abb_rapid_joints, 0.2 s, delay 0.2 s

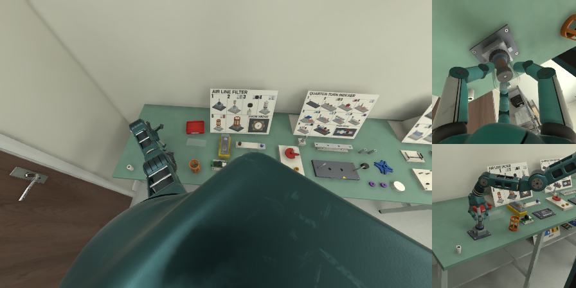R joints 19 43 44 -5 -61 -170, 579 -169 957, -22 11 -97, -86 45 25, 40, tips 0 -29 152, 25 14 152, -24 14 152. Torso joints 840. Base. Camera 68 -53 1718, 29 -40 -87, -81 -59 0
MoveAbsJ [18.5,42.9,43.6,-4.7,-61.5,-169.5], vmax, fine, tool0;
g_MoveTo 40.3;
Set_thumb [0.0,-28.8,152.0];
Set_index [24.9,14.4,152.3];
Set_middle [-24.1,13.9,152.0];
Set_torso [840.4];
Set_base [0.0,0.0,0.0];

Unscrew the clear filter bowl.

MoveAbsJ [18.6,42.6,44.4,-6.3,-62.3,-165.4], vmax, fine, tool0;
g_MoveTo 42.2;
Set_thumb [0.0,-29.8,152.0];
Set_index [26.0,14.4,152.4];
Set_middle [-25.2,14.0,152.0];
